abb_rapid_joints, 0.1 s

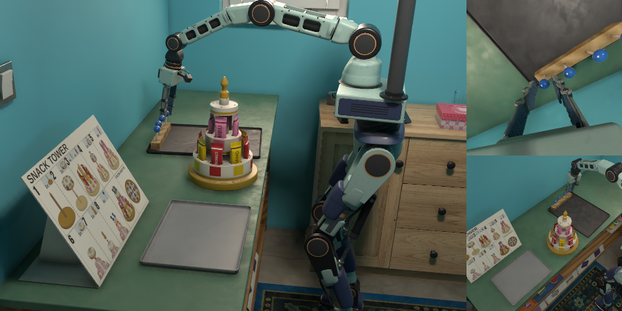R joints -1 72 -5 46 5 52 5, 757 -18 843, 18 -2 -98, 13 99 1, 40. Torso joints 397. Base. Camera 4 1904 1518, 22 -90 -39, -97 -25 2
MoveAbsJ [-1.0,71.8,-5.4,46.2,5.2,52.0,4.6], vmax, fine, tool0;
g_MoveTo 39.7;
Set_torso [397.3];
Set_base [0.0,0.0,0.0];

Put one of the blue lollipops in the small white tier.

MoveAbsJ [-1.0,71.8,-5.4,46.1,5.2,52.1,4.6], vmax, fine, tool0;
g_MoveTo 17.7;
